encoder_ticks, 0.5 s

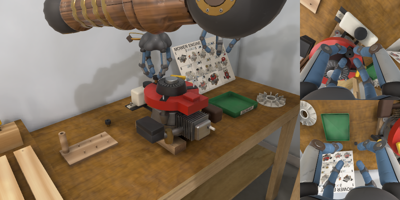R joints 53 104 -104 105 100 -74 -2, 675 -300 1052, 0 0 -100, 64 76 0, 65, tips 0 -42 178, 42 0 179, 0 42 179, -42 0 179. L joints 23 83 -92 90 83 -88 -111, 709 10 993, 0 0 -100, 100 3 0, 34, tips 0 27 179, 27 0 179, 0 -27 179, -27 0 178. Torso joints 375. Base. Camera -173 508 1373, 79 -41 -45, -48 -88 -4
2655,3228,867,3240,3185,1211,2030,65,0,-42,178,42,0,179,0,42,179,-42,0,179,2309,2994,1002,3071,2991,1047,781,34,0,27,179,27,0,179,0,-27,179,-27,0,178,375,0,0,2048

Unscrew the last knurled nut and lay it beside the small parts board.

2655,3227,866,3240,3184,1212,2030,64,0,-42,178,42,0,179,0,42,179,-42,0,179,2309,2995,986,3068,2994,1066,356,18,0,17,179,17,0,179,0,-17,179,-18,0,178,376,0,0,2048
